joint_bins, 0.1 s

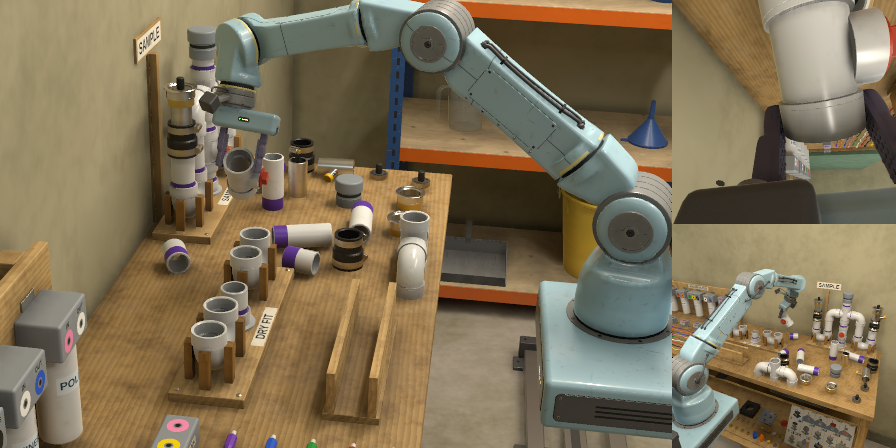R joints 13 48 -1 58 -1 89 45, 714 -69 219, 10 39 -91, -100 3 -9, 50. Torso joints 445. Base. Camera 320 1596 903, 11 -90 -42, -99 -14 3

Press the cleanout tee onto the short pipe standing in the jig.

131 127 139 134 135 126 130 125 128 128 128 128
